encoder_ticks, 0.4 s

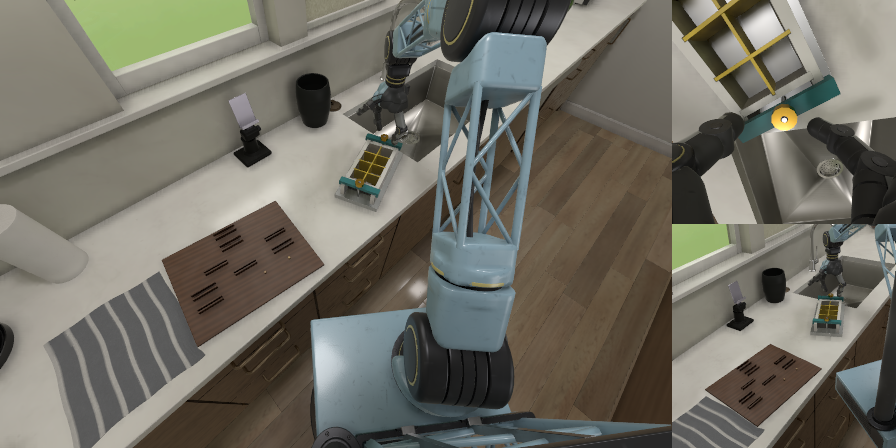R joints 10 40 7 84 -5 56 -28, 820 -73 1032, 1 1 -100, 90 44 1, 64, tips 0 -53 176, 30 124 157, 0 35 178, -30 125 157. Torso joints 536. Camera 11 196 1675, 55 -6 -83, -11 -99 0
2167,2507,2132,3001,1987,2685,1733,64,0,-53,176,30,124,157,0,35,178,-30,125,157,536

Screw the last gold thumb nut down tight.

2147,2505,2103,3002,2009,2683,1839,42,0,-36,176,30,124,157,0,29,178,-30,125,157,536
